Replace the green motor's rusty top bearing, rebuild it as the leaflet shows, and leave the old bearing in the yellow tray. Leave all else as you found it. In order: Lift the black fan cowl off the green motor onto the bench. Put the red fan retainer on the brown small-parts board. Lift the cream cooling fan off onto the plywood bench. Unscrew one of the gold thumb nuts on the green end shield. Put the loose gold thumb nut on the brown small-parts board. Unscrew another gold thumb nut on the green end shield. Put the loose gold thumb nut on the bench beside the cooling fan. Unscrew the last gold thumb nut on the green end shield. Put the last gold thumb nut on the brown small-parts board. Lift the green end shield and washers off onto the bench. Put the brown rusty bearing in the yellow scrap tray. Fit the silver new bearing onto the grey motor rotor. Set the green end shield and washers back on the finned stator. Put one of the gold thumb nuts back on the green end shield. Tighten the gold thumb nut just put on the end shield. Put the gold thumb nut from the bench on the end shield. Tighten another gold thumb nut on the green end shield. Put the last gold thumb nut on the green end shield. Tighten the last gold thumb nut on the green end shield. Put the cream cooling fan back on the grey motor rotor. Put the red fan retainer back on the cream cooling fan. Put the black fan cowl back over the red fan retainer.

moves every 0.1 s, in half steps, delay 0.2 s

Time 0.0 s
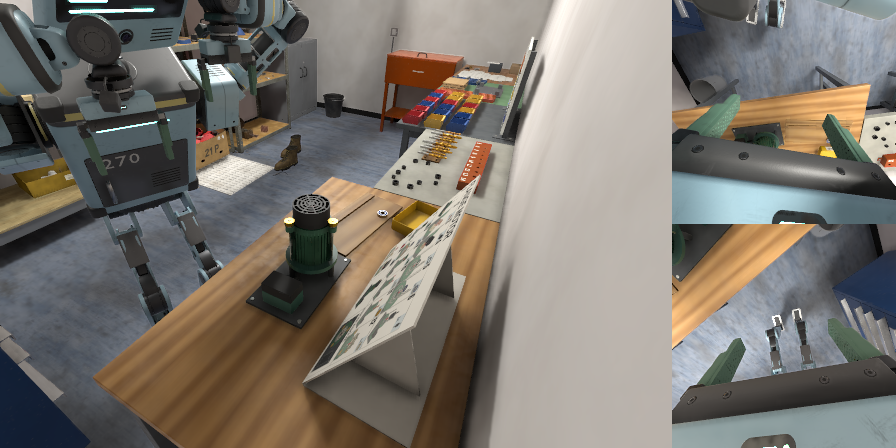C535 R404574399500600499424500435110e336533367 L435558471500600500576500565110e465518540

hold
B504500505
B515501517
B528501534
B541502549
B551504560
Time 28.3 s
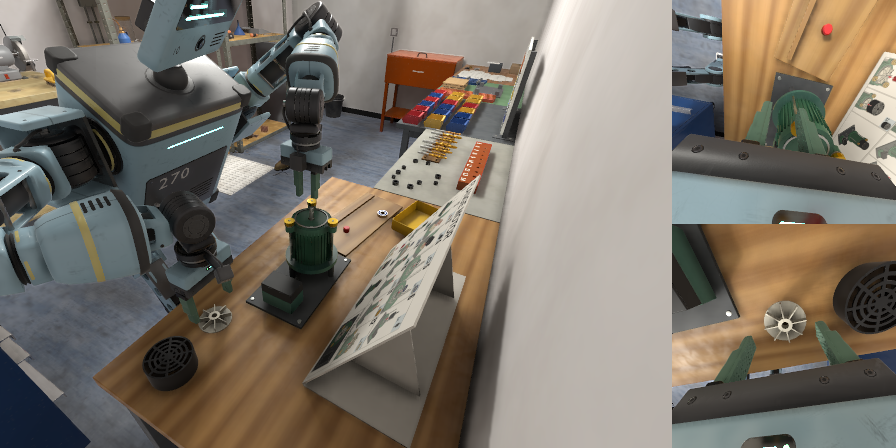C535 R440632363500600500454500411080e379568317 L486603424501600500589499454031e490520496

L500500459
L518500466497500501500
L536502476
L539502495
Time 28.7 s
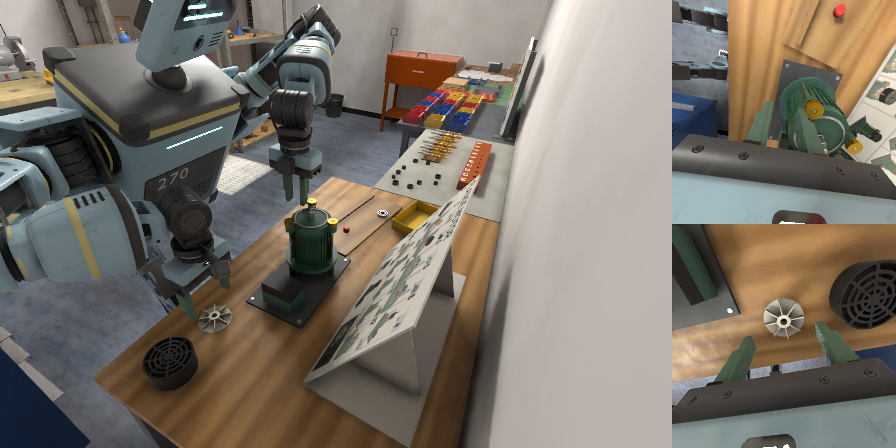C535 R439630362500600501454501411080e378567317 L480603417500600500589500453031e489522489

L534502516
L527502535
L517502542
L503500536
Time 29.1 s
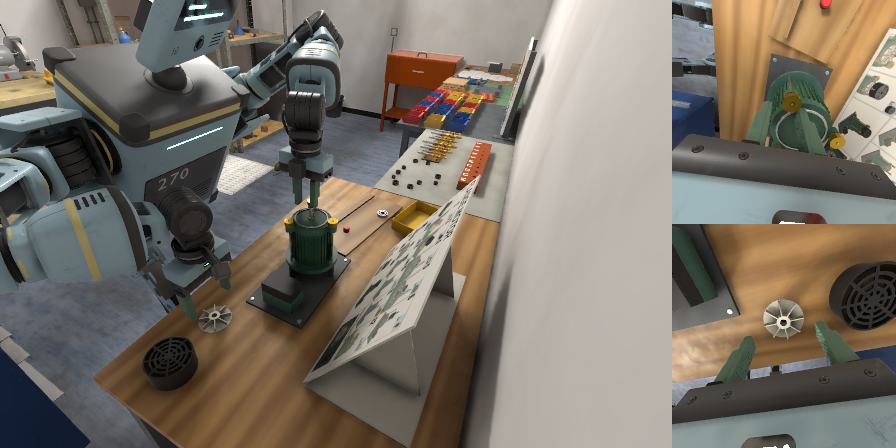C535 R440630362500600501454501411080e379567317 L487602415500600499589500454032e491524489

L483500532
L466500520
L458500502
L462500482
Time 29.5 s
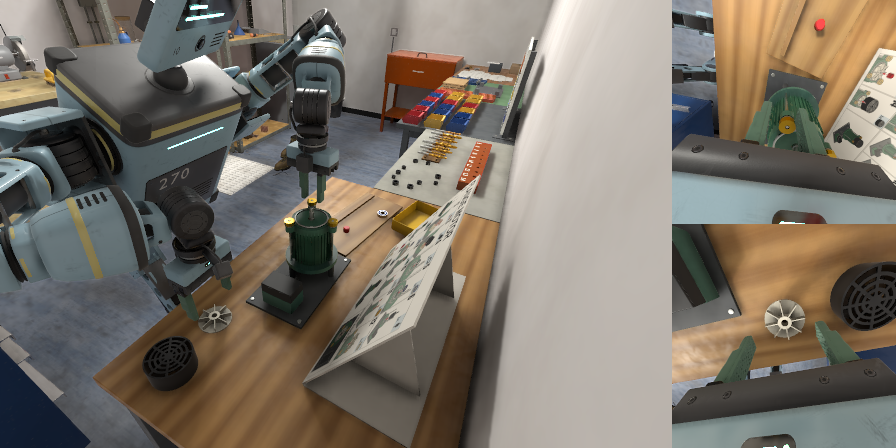C535 R440630362500600501454500411080e379567317 L489603423501600499589499454032e492523496

L469500465
L485500457
L500500459
L517500464
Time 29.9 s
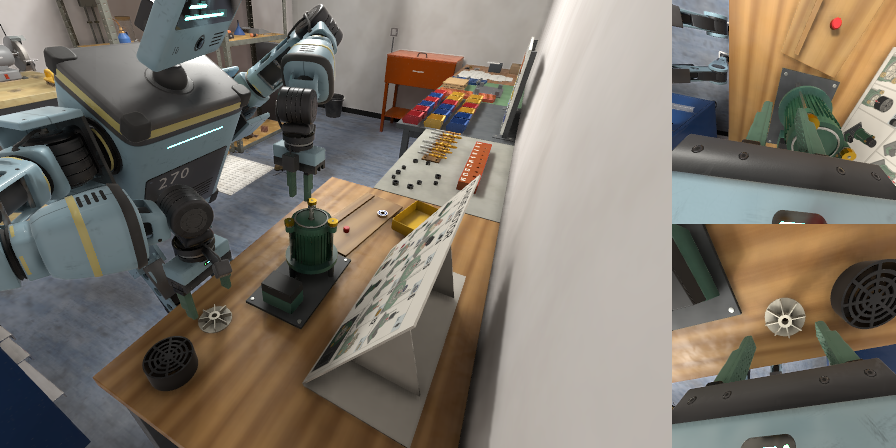C535 R440630363500600501454500411080e379567317 L482603421500600500589500454031e490521493

L534502475
L539502495
L534502516
L529502536
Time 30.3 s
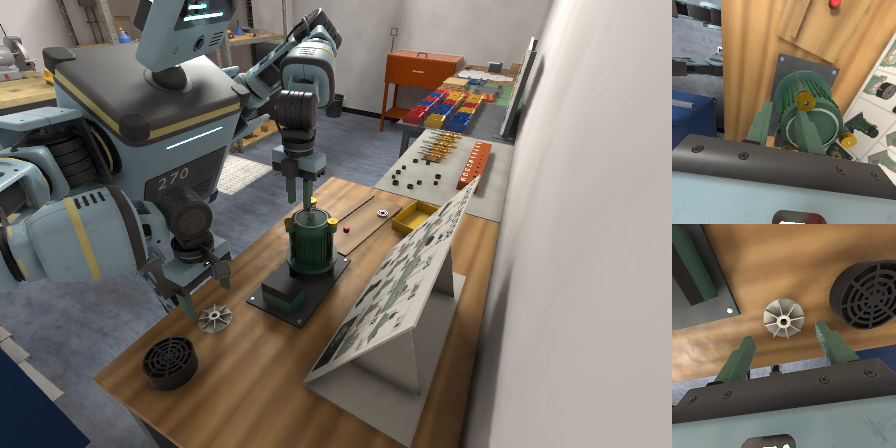C535 R440630362500600501454501411080e379567317 L483602414500600499589500454031e490523487

L517502542
L503500536
L481500529
L467500517
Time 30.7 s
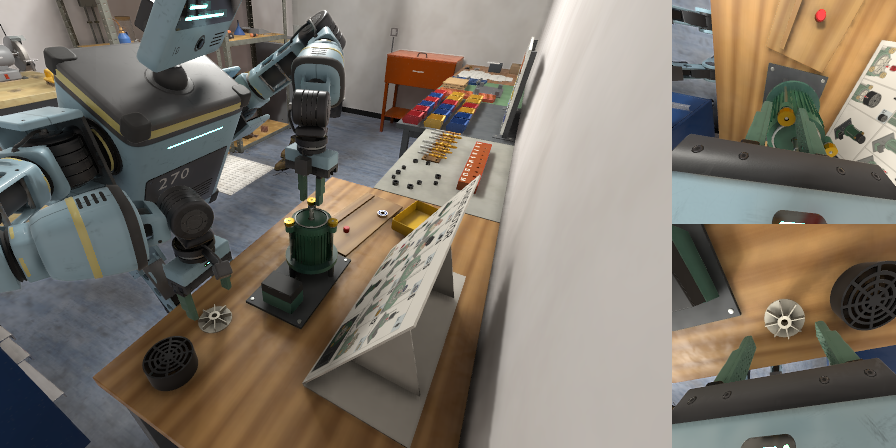C535 R440630362500600501454500411080e379567317 L490603419500600499589500454032e492524493

L461500499
L466500482
L471500464
L488500460
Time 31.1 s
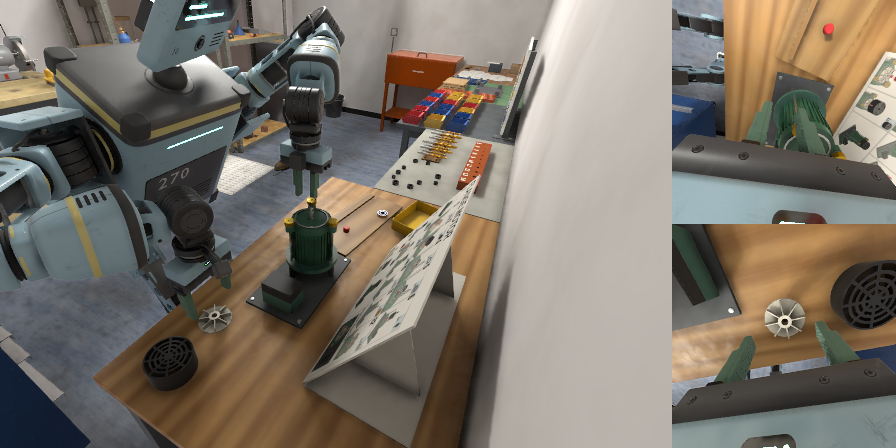C535 R440630363500600501454500411080e379567317 L485603424500600500589500454031e491522496

L501500461
L517500468
L534500480
L536500497
